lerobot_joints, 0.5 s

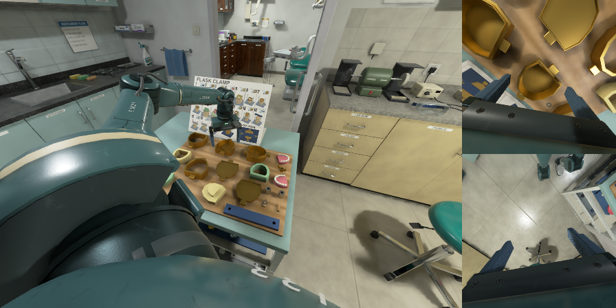R joints -20 138 36 111 -46 80 -139, 384 -244 326, 0 0 -100, 0 100 0, 110. L joints 99 71 -118 70 -80 73 -117, 454 551 71, 0 -1 -100, -91 41 -1, 110. Torso joints 438. Base. Head 50 40. Camera 83 65 515, 49 59 -65, 77 -64 0
{"right_j1.pos": -20.4, "right_j2.pos": 138.1, "right_j3.pos": 35.8, "right_j4.pos": 110.7, "right_j5.pos": -46.2, "right_j6.pos": 80.3, "right_j7.pos": -139.3, "right_grip.pos": 100, "left_j1.pos": 99.3, "left_j2.pos": 71.2, "left_j3.pos": -117.7, "left_j4.pos": 70.2, "left_j5.pos": -80.1, "left_j6.pos": 73.1, "left_j7.pos": -117.3, "left_grip.pos": 100, "t1.pos": 437.7, "forward.pos": 0.0, "left.pos": 0.0, "turn_left.pos": 0.0, "pan.pos": 50.4, "tilt.pos": 40.4}

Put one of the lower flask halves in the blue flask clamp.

{"right_j1.pos": -20.4, "right_j2.pos": 138.1, "right_j3.pos": 35.8, "right_j4.pos": 110.7, "right_j5.pos": -46.2, "right_j6.pos": 80.3, "right_j7.pos": -139.3, "right_grip.pos": 100, "left_j1.pos": 93.5, "left_j2.pos": 69.6, "left_j3.pos": -118.0, "left_j4.pos": 67.4, "left_j5.pos": -78.4, "left_j6.pos": 67.6, "left_j7.pos": -118.5, "left_grip.pos": 100, "t1.pos": 437.7, "forward.pos": 0.0, "left.pos": 0.0, "turn_left.pos": 0.0, "pan.pos": 50.4, "tilt.pos": 40.4}
